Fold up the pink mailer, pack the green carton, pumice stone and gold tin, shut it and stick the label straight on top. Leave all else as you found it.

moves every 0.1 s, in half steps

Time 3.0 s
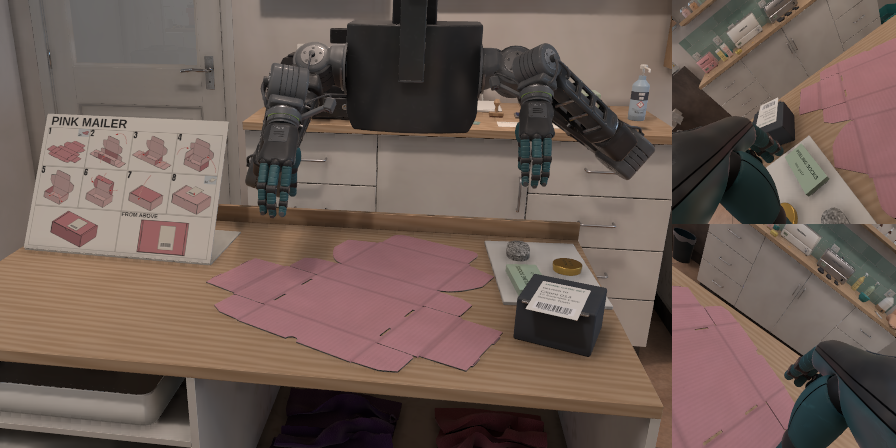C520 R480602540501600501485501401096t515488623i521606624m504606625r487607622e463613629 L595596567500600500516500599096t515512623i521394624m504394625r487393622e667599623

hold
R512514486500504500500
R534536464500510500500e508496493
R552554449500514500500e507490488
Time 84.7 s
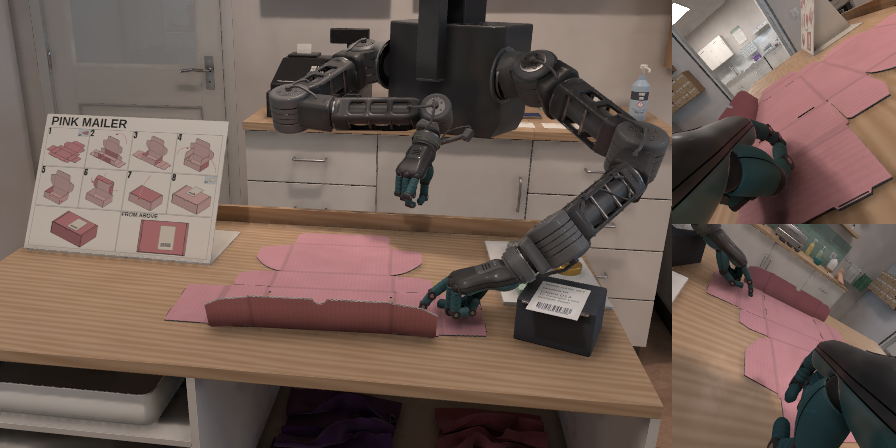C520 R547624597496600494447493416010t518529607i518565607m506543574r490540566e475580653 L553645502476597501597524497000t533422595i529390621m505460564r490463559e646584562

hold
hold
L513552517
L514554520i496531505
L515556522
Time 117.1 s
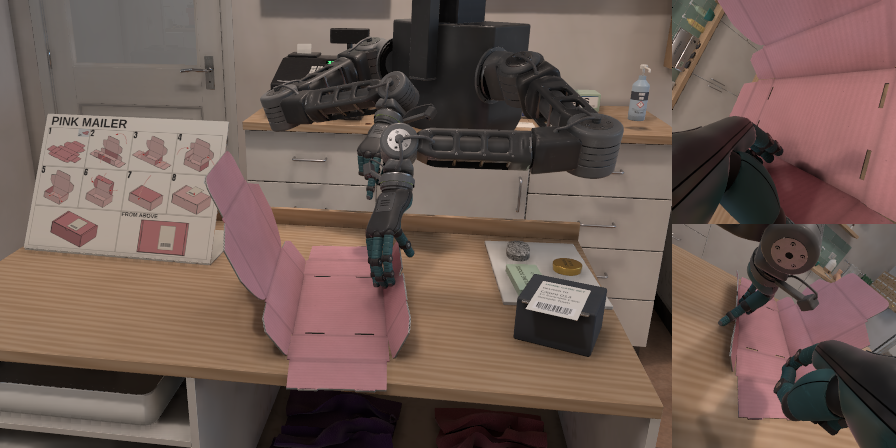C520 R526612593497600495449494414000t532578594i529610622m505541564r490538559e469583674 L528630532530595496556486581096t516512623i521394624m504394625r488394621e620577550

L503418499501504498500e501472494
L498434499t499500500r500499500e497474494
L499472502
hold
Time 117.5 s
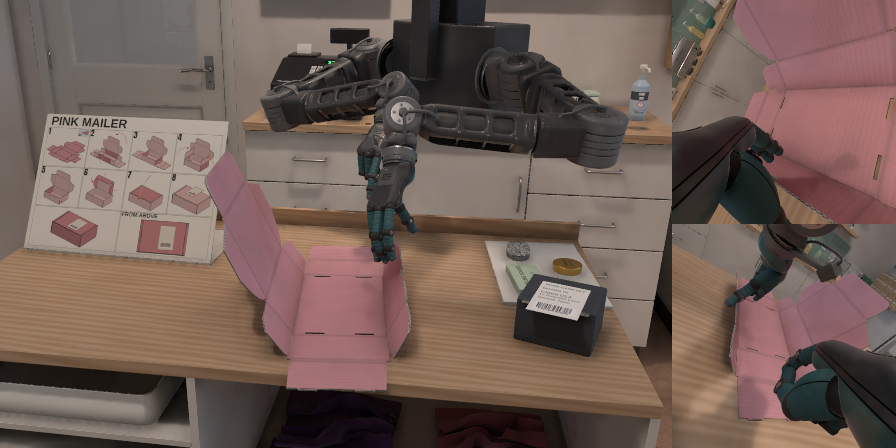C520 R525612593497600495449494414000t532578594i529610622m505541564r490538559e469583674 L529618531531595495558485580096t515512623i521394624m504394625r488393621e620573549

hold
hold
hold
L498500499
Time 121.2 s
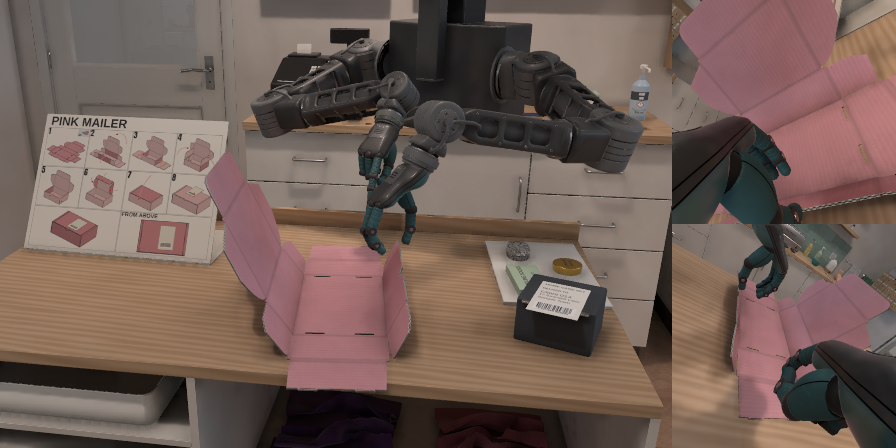C520 R526612593497600495449494414000t532578594i529610622m505541564r490538559e463585665 L527615524515599493596487526036t516474623i521426625m504421624r488418621e630577556

L499494486508534507500
L496496486508536507500e492496498
L496494486507536508500i500499500
R504502498 L497496485507536508500
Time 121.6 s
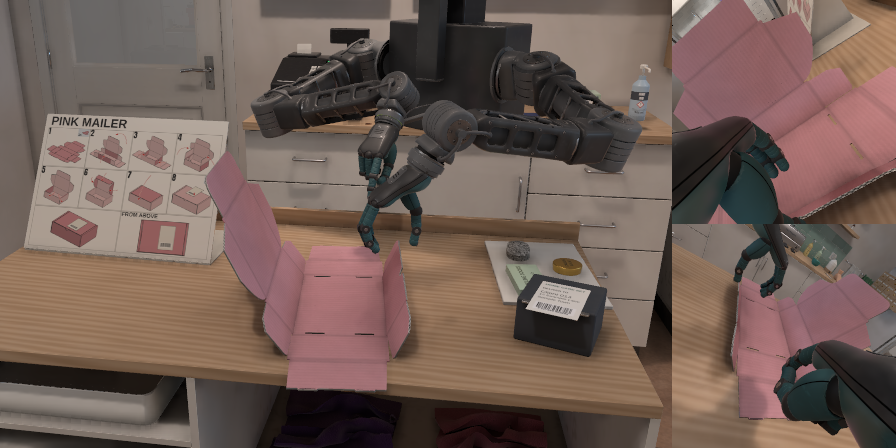C520 R526612593497600495449494414000t532578594i529610622m505541564r490538559e463585665 L526614521509600495600491500054t515487624i521419625m504419625r488418621e628576556

R521508480 L499498486508536507500
R538518462 L499502486508534507500
R551524451497498501500 L500510488504526505500
R551524451 L500518491503516502500
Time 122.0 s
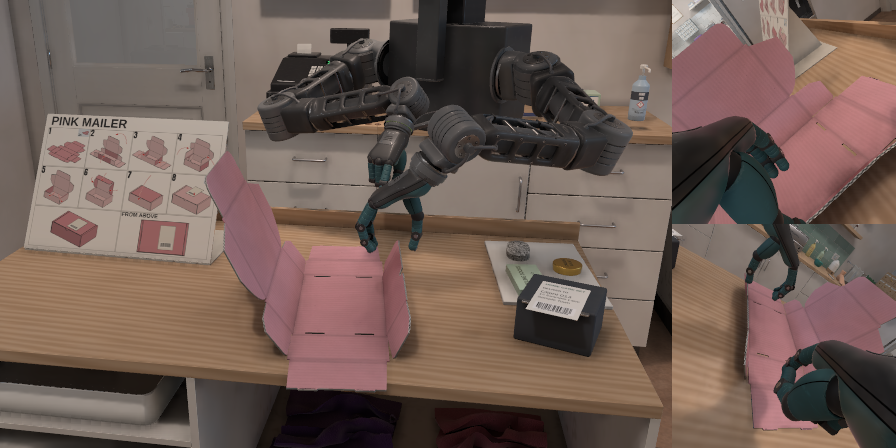C520 R532615587497600495449494414000t532578594i529610622m505541564r490538559e469586659 L526615518503600498597496478054t515488624i521419625m504419625r488418621e624578555

R542520459 L498516499502508501500
R528514470e527496476
R516506484
R506502494500498500500
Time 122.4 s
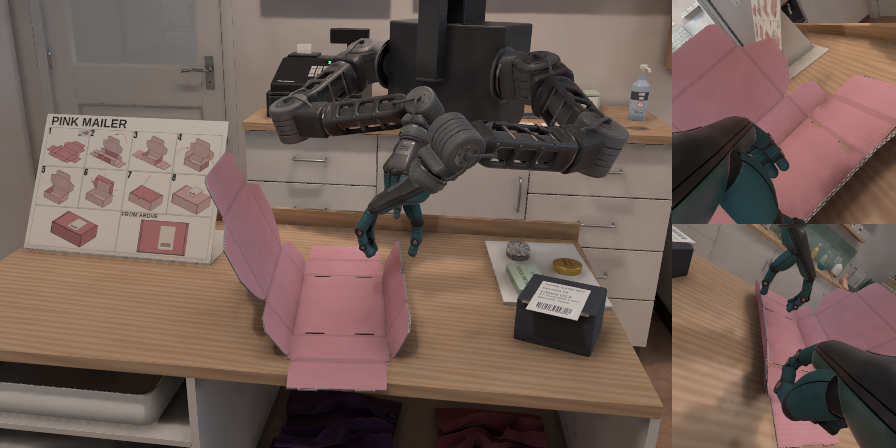C520 R539618580496600494450493414000t532578594i529610622m505541564r490538559e476586654 L526617518503600499597497474054t515488624i521419625m504419625r488418621e623579556

hold
hold
hold
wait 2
L500498500
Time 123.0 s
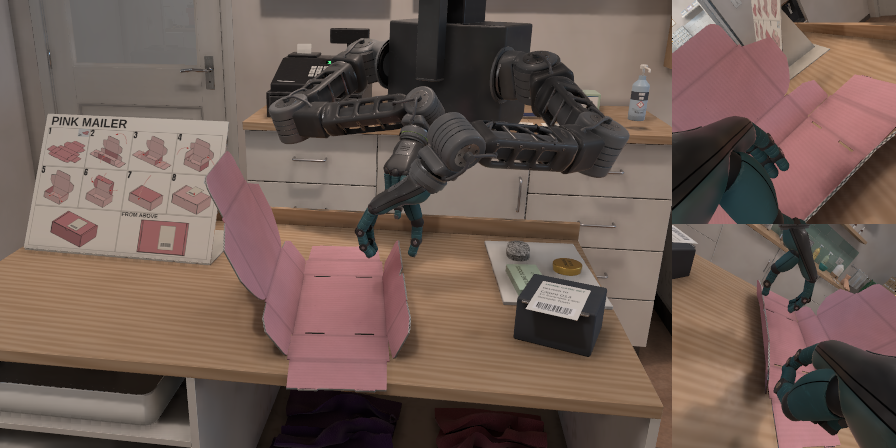C520 R539618580496600494450493413000t532578594i529610622m505541564r490538559e476586654 L526617518503600499597497474054t515488624i521419625m504419625r488418621e623579556

L501498498
hold
hold
hold
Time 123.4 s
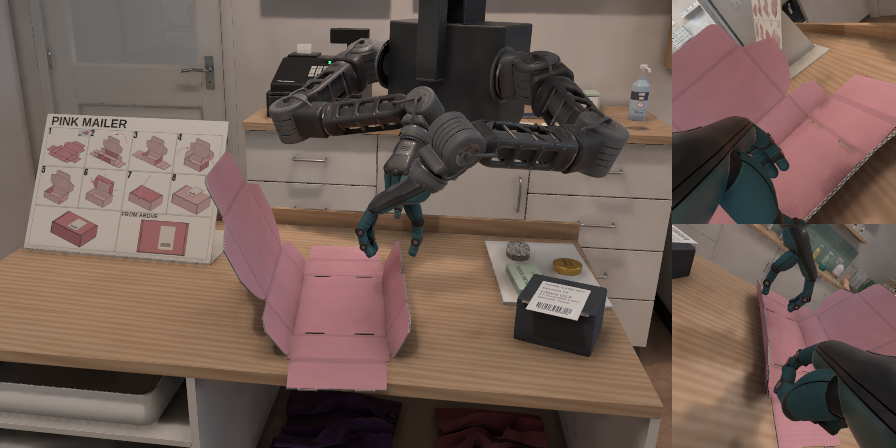C520 R539618580496600494450493413000t532578594i529610622m505541564r490538559e476586654 L526617518503600499597497474054t515488624i521419625m504419625r488418621e623579556

R504526481 L499528502
R507554463 L499554502
R510574458 L501572503501500498500
R508572466 L500570500
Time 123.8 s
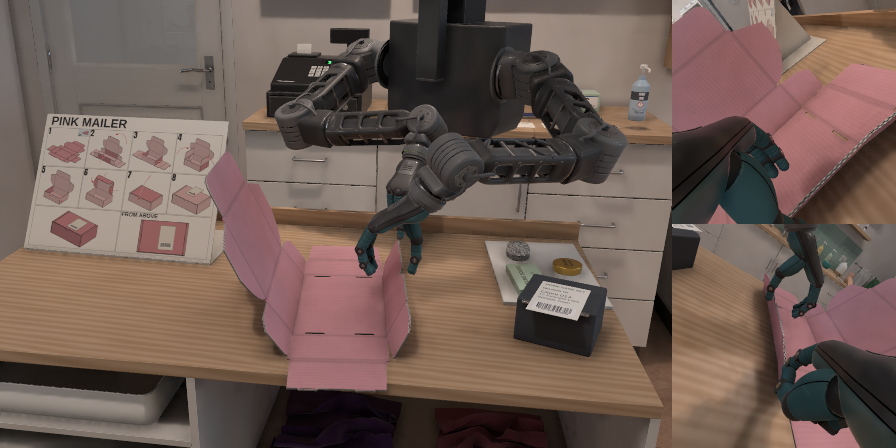C520 R540629574496600495450494413000t532578594i529609622m505541564r490538559e479589653 L526627518503600499597497475054t515488624i521419625m504419625r488418621e623582556

R505556480 L497572501
R499540493 L497568501
R498518499 L499552502
R500508500 L501534498
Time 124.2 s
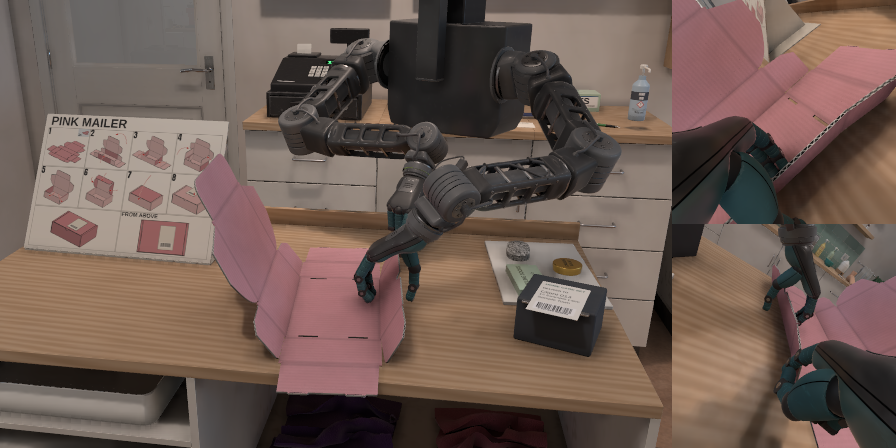C520 R540636572496600494450493413000t532578594i529609622m505541564r490538559e481593653 L525639519503600500597497474054t515488624i521419625m504419625r488418621e621587558

L501516498
hold
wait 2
Lm499499501
R499498502
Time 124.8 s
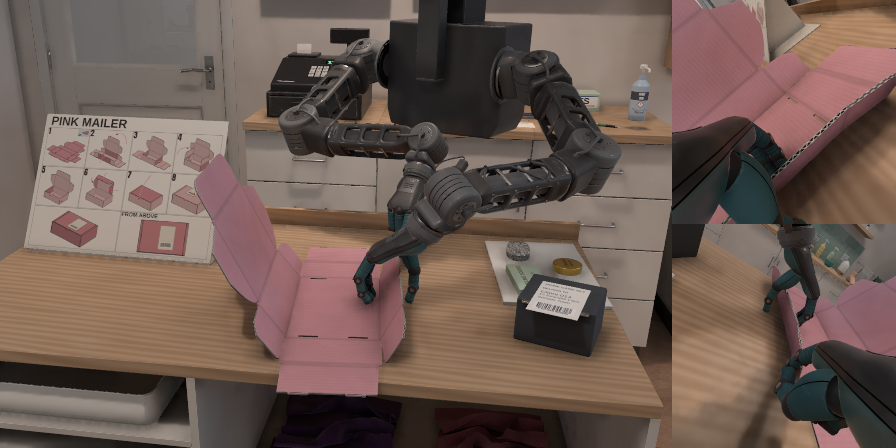C520 R541636572496600494450493413000t532578594i529609622m505541564r490538559e481593653 L525639518502600500597498474053t515488624i521419625m504419625r488418621e622587558

Re497492498 Li499499501
Lm499498501
hold
Li499498500
hold
Lt500495500i499504500m500504501r500505500
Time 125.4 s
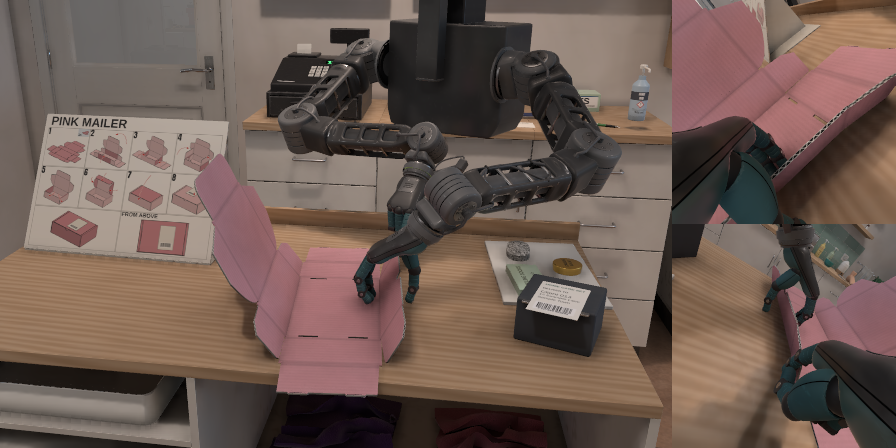C520 R541635572496600494450493413000t532578594i529609622m505541564r490538559e481592653 L525639518502600500597498474054t515488624i521419626m504419625r488418621e622587558

L500510500i500505500m500505500
L497510501t500495500i500505500m500505500r500505500
L500510500i500502500m500501500r500503500
L500510500t501486498i499508499m500504499
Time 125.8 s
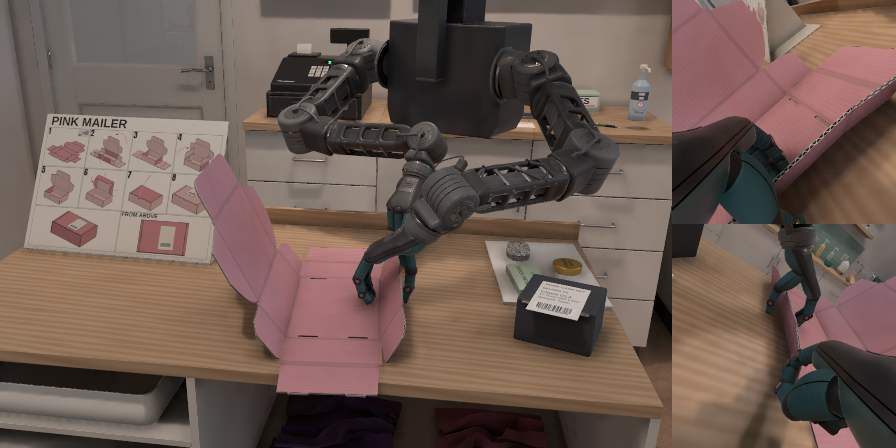C520 R540635572496600494450493413000t532578594i529609622m505541564r490538559e481592653 L524639518502600500597498474044t515482624i522423625m504423625r488424621e621588558

L498510499t502475494i499515497m500507498
L498510499t502474492i499517496m500509498
Lt499511502i500498501m500499501
Lt498523505i500489503m500495502
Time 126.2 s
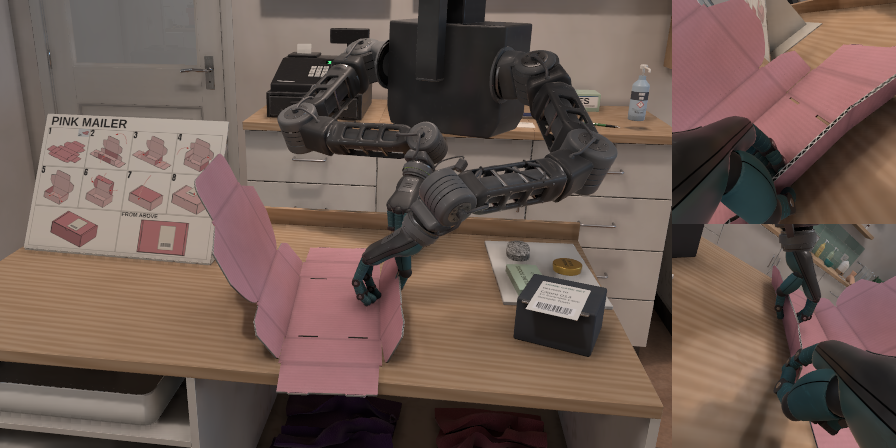C520 R540635572496600494450493413000t532578594i529609622m505541564r490538559e481592653 L524640518502600500597498474013t517462620i521436623m504430623r488425622e620588558

Lt498523505i500487503m500494503
L499508502t500508501i500487502m500495502
Lt500501500i500487502m500495502
L498512503t500498500i500488502
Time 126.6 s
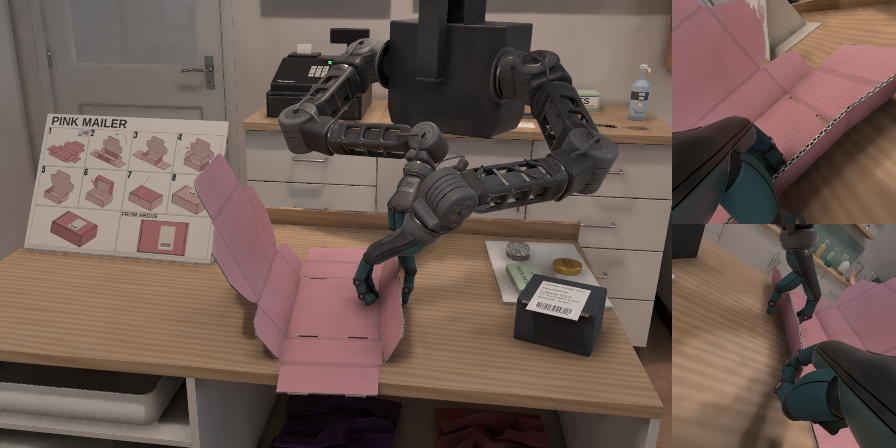C520 R541635572496600494450493413000t532578594i529609622m505541564r490538559e481592653 L524639518503600499597497474039t515483625i521430625m504427625r488425622e620587558

L500516504i500488501m499495502
R499500502 L500518504t500499500
L500520504i500488501
L500522504m499495501
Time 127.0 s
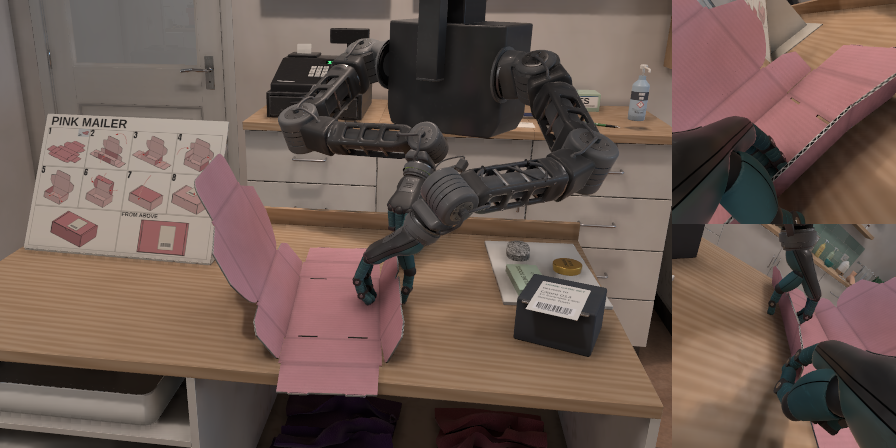C520 R541635572496600494450493413000t532578594i529609622m505541564r490538559e481592653 L524639518502600499597498474039t515481625i521427625m504427625r488425622e620588558

hold
hold
Li500489501
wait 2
R455488502500498500500 Li500488501m500495502
R410478497498494499500
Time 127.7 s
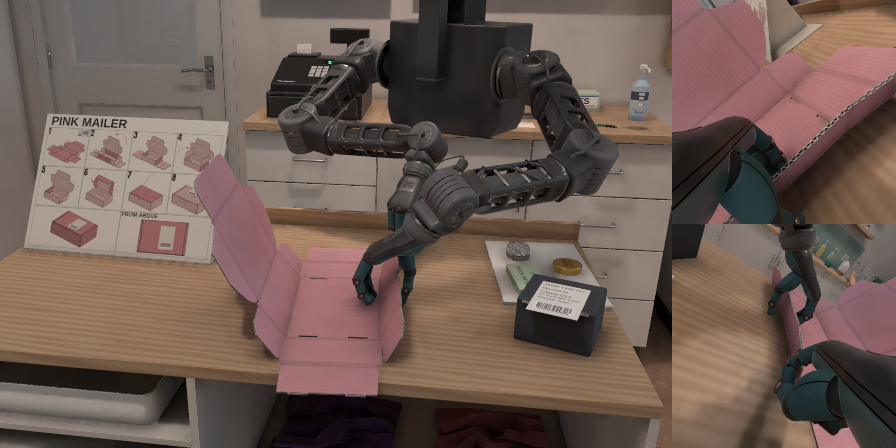C520 R539635571497600494451493413000t532578594i529609622m505541564r490538559e479592654 L524639518501600500597499474041t515481625i521426625m504425625r488425622e620588558

R377474485498484499500
R382480472500472500500e428468549
R403486447500466500500e451464530
R426494428500466500500i500502499 Lm500498502
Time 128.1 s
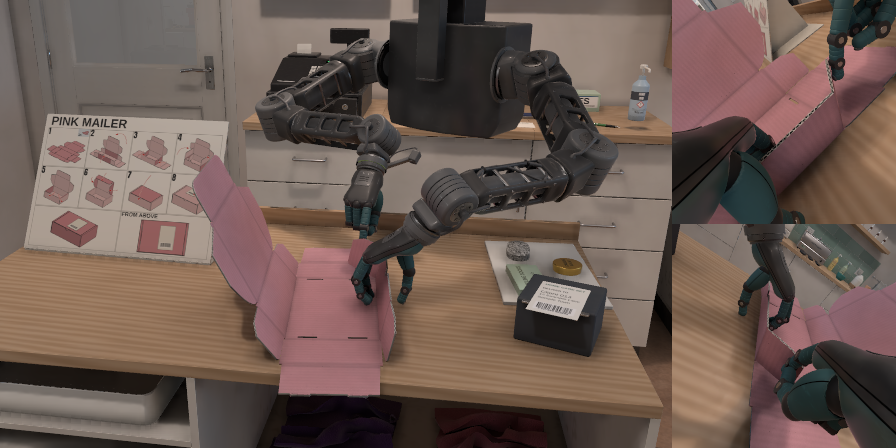C520 R516630565497600493466493406000t532578594i529608622m505541564r490538559e466586663 L523639518501600499597499474042t515481625i521424626m504424625r488425622e620588558

R456506420500468500500 Li500492501m500498502
R482518423500472500500i500503499 Lm500498501
R504524436498476499500i500503499 Lm500498501
R514526451498480499500 Li500493500m500498501
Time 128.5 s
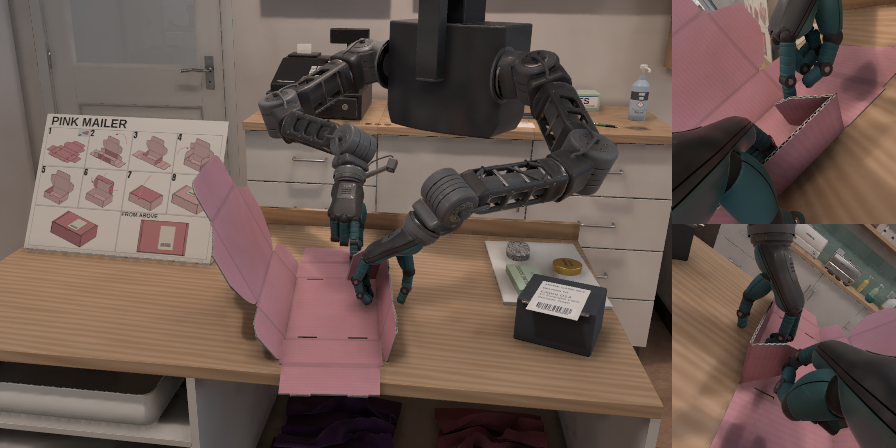C520 R510632551499600494484493402000t532578594i529610622m505541564r490538559e470584658 L523639518501600499597499474042t515481625i521424626m504424626r488425622e620588558

R517524470498488499500 Lm500499501
R516522484 Li500494500
R510516494 Li500495501m500499501
R501510505 L503524506m500499501
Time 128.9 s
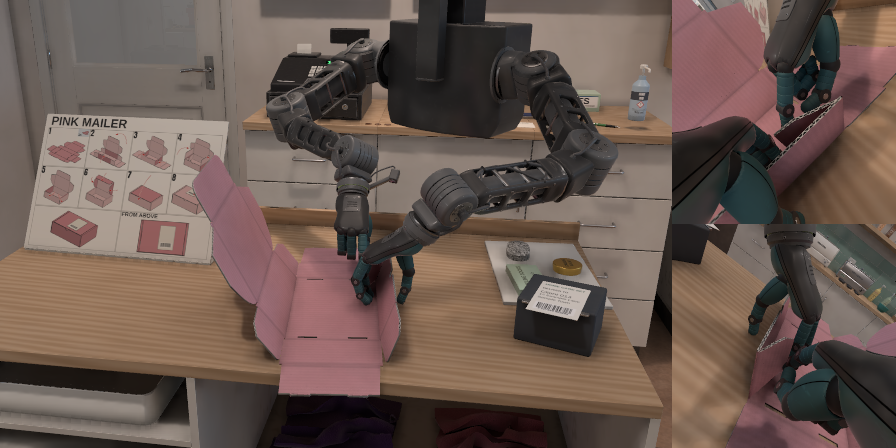C520 R514637544500600493491493401000t532578594i529611621m505541564r490538559e474586655 L523639518501600499597499474042t515481625i521424625m504425625r488425622e620588558

R485502526500508500500i500499500 Li500495501
R471500550500516500500e462502534 Li500495501m500499501
R476498574502524501500e455502543 Li500495501m500499501
R498496589502528501500 Li499496501
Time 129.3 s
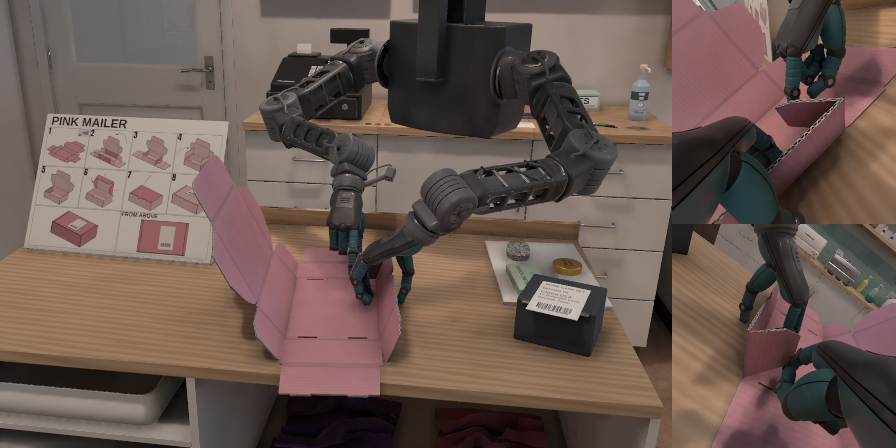C520 R510637550499600492484492402000t532578594i528610621m505541564r490538559e468586660 L523639518501600499597499474041t515481625i521424625m504425625r488425622e620588558

R534494593502532501500
R554488591500534500500
R533486592500530500500
R490488591503526499500e469502538
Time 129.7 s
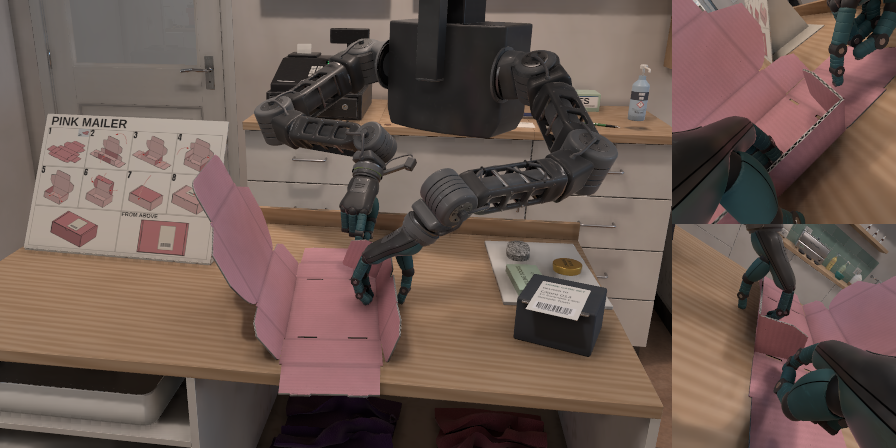C520 R517634570497600492461492408000t532578594i529610621m505541564r490538559e465590666 L523639518501600500597499474041t515481625i521424626m504425626r488425622e620588558

R444490574504518500500
R420490551
R397492531 L506524506i500496501
R382498520500498500500e450478575 Li500496500
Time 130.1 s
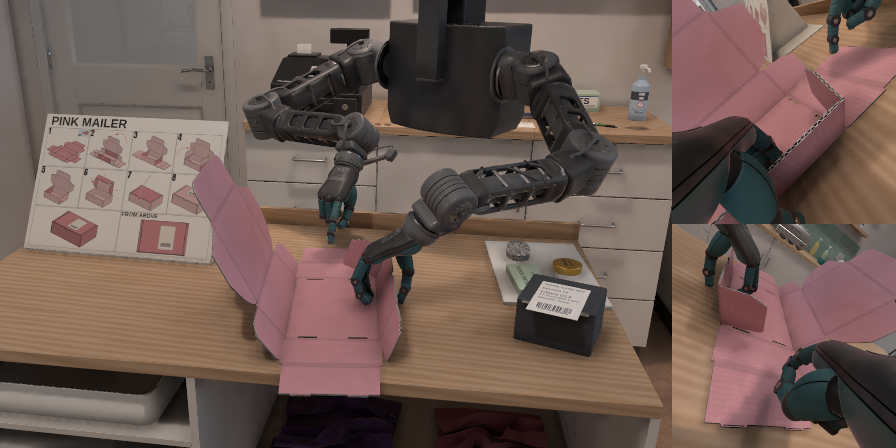C520 R502632581497600494454493412000t532578594i529610621m505541564r490538559e455588678 L523639518501600500597499474041t515481625i521425626m504426626r488425622e620588558

R374500511500496500500e458474570 Li500497500
R381506499500494500500e469476554
R415522463
R459536435500496500500
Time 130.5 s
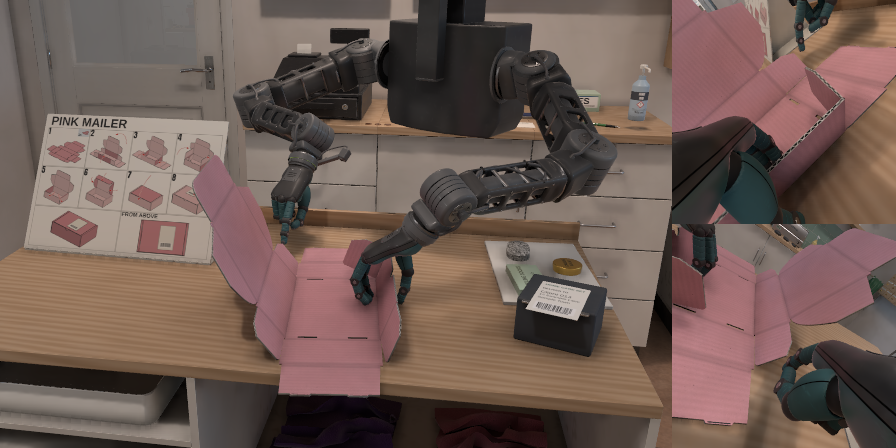C520 R480633581497600493456493410000t532578594i529610621m505541564r490538559e449584688 L523639518501600499597499475040t515481625i521425625m504426625r488425622e620588558

R522514450500502500500 L509524505m500497501
R568478481500508500500
R598460485500518500500
R605462461500526500500i501499501e556496405
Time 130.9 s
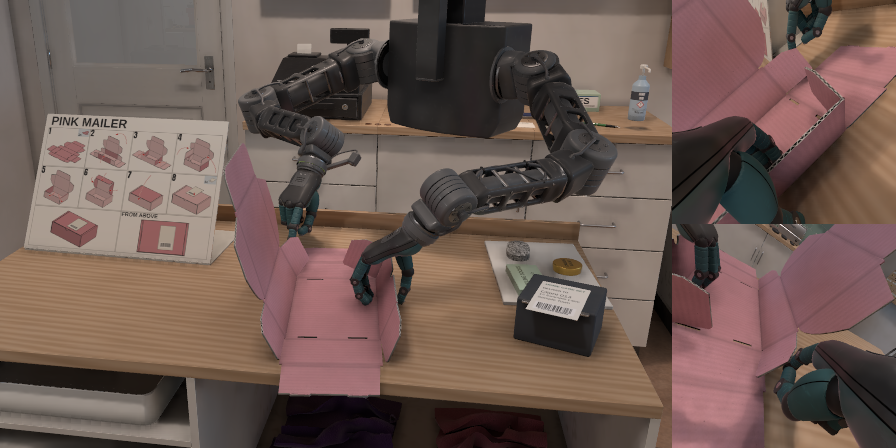C520 R487632572497600494452493413000t532578594i528610621m505541564r490538559e455586677 L523639518501600499597499475040t515481625i521425625m504426625r488425622e620588558

R591474430500530500500e574492390 Lm500497501
R567484411499530502500e586490393
R534504409499528502500i501500500e589496408
R512518415500526500500i502501499e583494427 Li499498502
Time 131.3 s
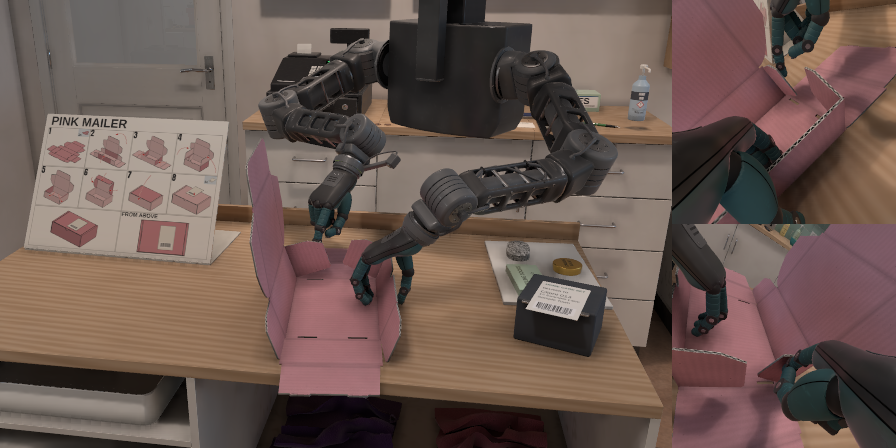C520 R501628558496600494436493423000t532578594i528609622m505541564r490538559e471585657 L523639518501600499597499475041t515481625i521425625m504426625r488425622e620588558

R492530433500522500500e566494448
R485530450500516500500e550490462
R483528470499510502500e529488477 Li500498501m500499501
R486524485e513490489
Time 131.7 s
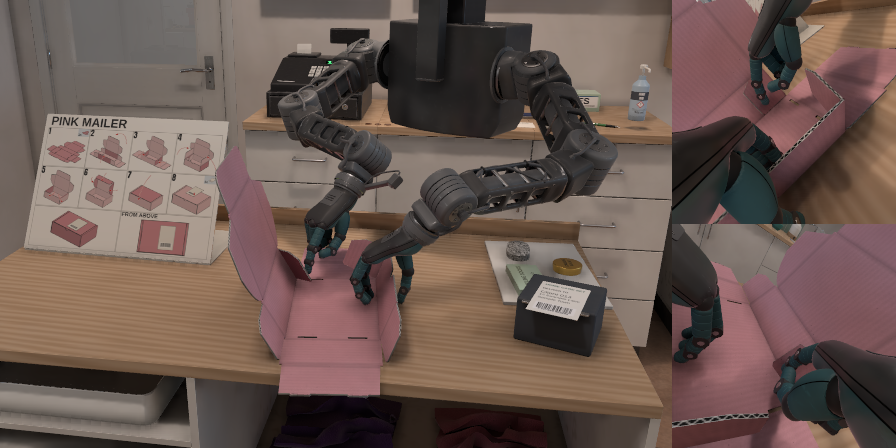C520 R499634544495600496426493433000t532578594i530609621m505541564r490538559e482583648 L523639518500600500597499474041t515481625i521426626m504424626r488425622e620588558

R493516496i500501500 Li500498500
R500510504500498500500
R520500525500492500500i499501500 Lm500500501
R536492550500486500500 Lm500500501
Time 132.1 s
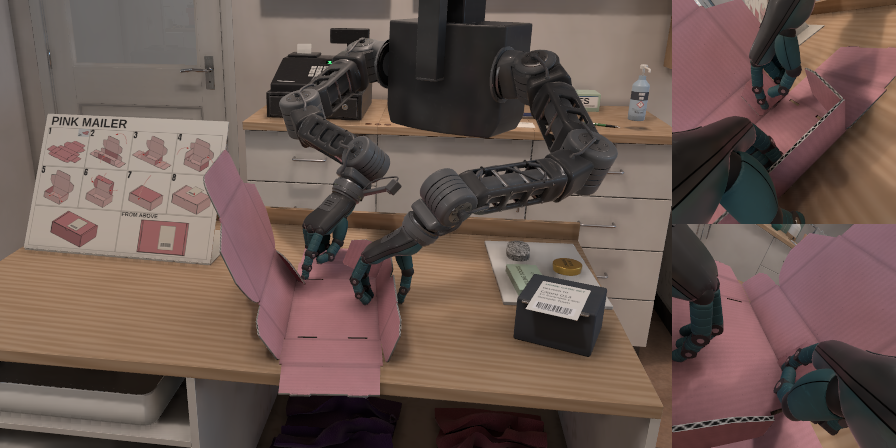C520 R499636544495600495427493432000t532578594i530610621m505541564r490538559e481582648 L523639518500600500597499474041t515481625i521426626m504424626r488425622e620588558

R533490576500480500500
R514494593501474498500e420504563
R483496603501470498500i500499500e407498583 Li500497500m500501500
R462494603503472499500e408492593
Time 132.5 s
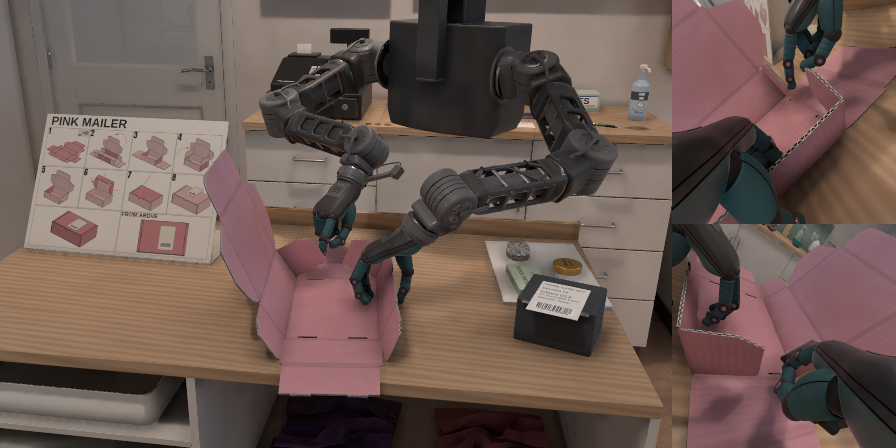C520 R502634561496600493439492421000t532578594i529610621m505541564r490538559e467583661 L523639518500600499597500474041t515481625i521426625m504425625r488425622e620588558

R490494594505482499500e439496571
R537496581507490495500e472502537
R570498572508496493500e495508513
R570500572509498496500e499510506
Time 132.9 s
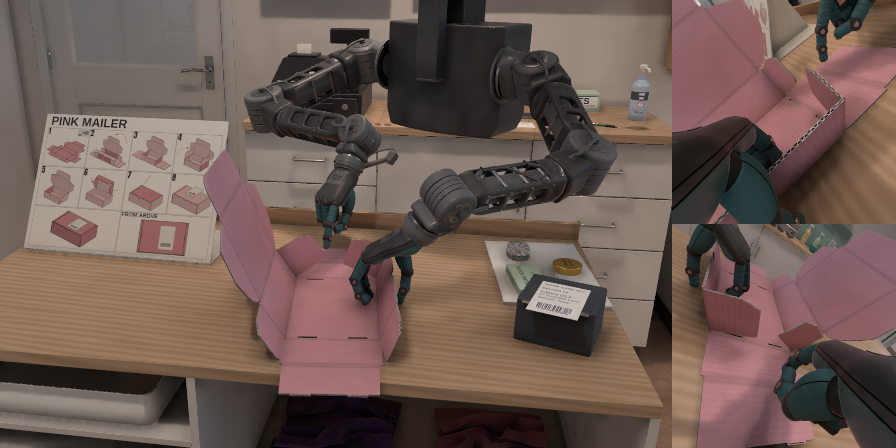C520 R505633577498600496447496416000t532578594i529610621m505541564r490538559e458584670 L523639518500600499597499474041t515481625i521426625m504425625r488425622e620588558

R569498574509498496500e502506501
R569500574507498495500 L509526505m500502501
R570500572507498495500 Li500497501
R566504570509498496500
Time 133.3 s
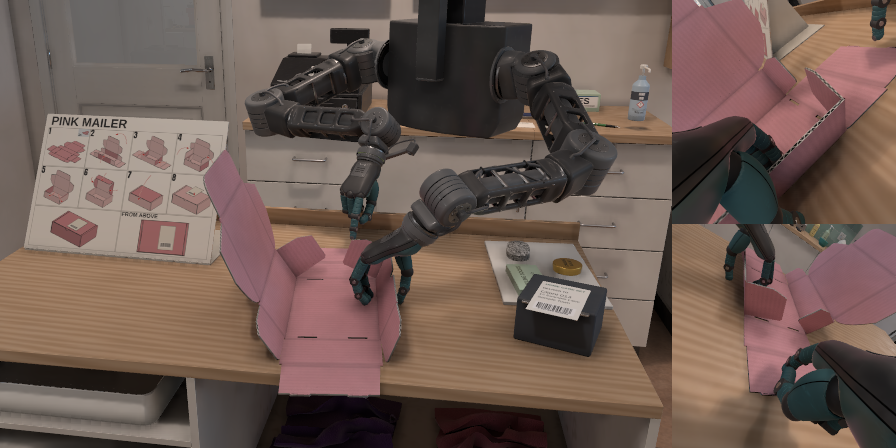C520 R517632590501600500447500415000t532578594i529610621m505541564r490538559e459586671 L523639518500600499597499474040t515481625i521426625m504425625r488425622e620588558

R550512554
R531520534504500498500 Li500496502
R515518518504500498500
Lm500502501
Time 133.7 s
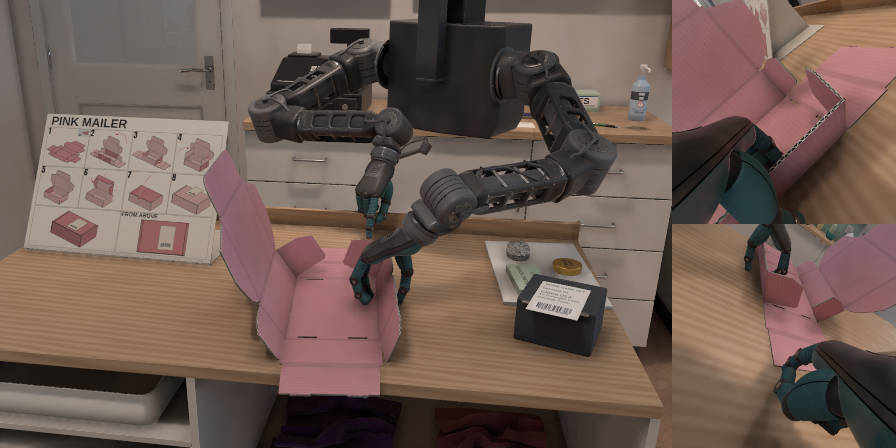C520 R526635599503600504448505415000t532578594i529610621m505541564r490538559e461589671 L523639518500600499597500474040t515481625i521427626m504425626r488425622e620588558

hold
L509526505i501495501
hold
Li500495500
Li500495500m499502500
R504502505 Li500495500
hold
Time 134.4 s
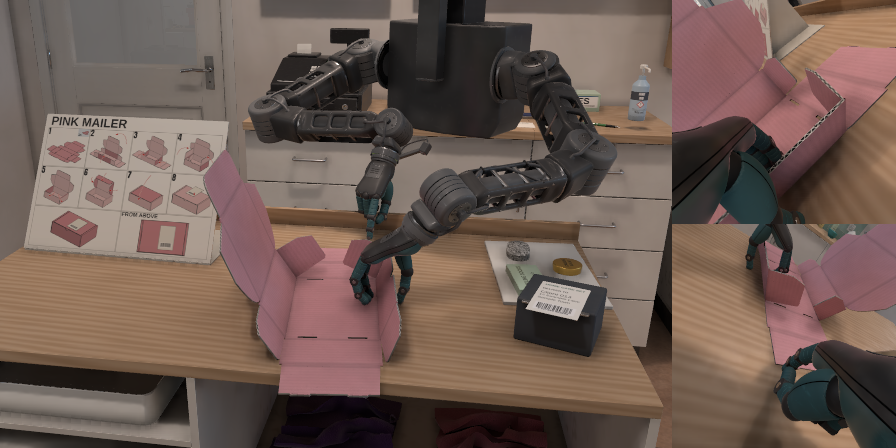C520 R526635599503600504448505415000t532578594i529610621m505541564r490538559e461590670 L523639518500600499597500474040t515481625i521427625m504426625r488425622e620588558

Li500494501
hold
hold
R498502503500498500500 L504514505499500495500i501494501
R495502504e494492503 L500502504
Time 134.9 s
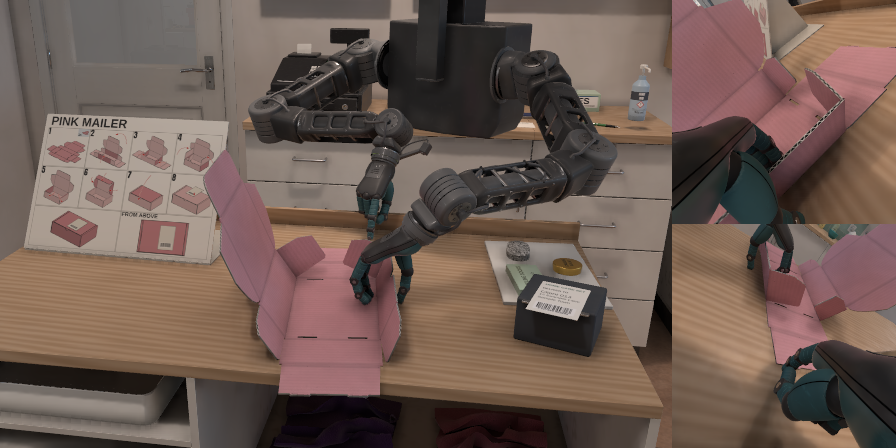C520 R526635600503600504449505414000t532578594i529610621m505541564r490538559e461590671 L523639518501600499597499474040t515481625i521426626m504426626r488425622e620588558

R494504506 L498494503
R494502503 L494488499
R493502501500498500500 L491490492500498496500i500499500m501499500
R494502499 L488496489499498495500i499504500
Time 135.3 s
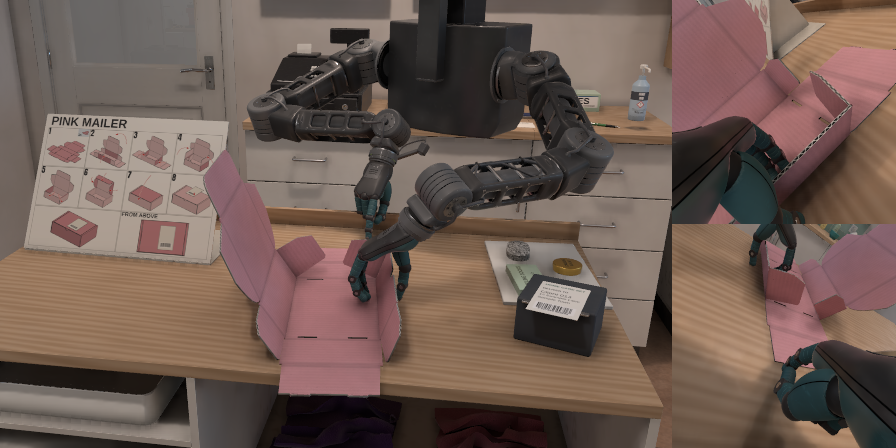C520 R525636600503600504450505414000t532578594i529610621m505541564r490538559e460589672 L522637517504600499597496475042t515481625i522421626m504427626r488425622e618587558

R493502501 L491508492i499505499
R495502501500498500500 L494516494499500497500
R495502501 L499524497
R493504501500498500500 L501524498m500499500
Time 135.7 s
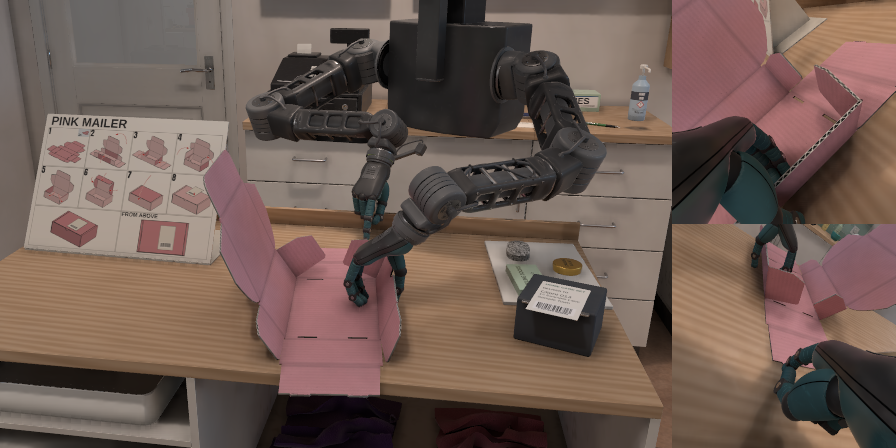C520 R524636600503600504451505413000t532578594i529610621m505541564r490538559e459588673 L520639516505600499597495475039t515481625i521427625m505428625r488425622e614587558

hold
L505524499i500497501m499496501
hold
Li499496502m499495501
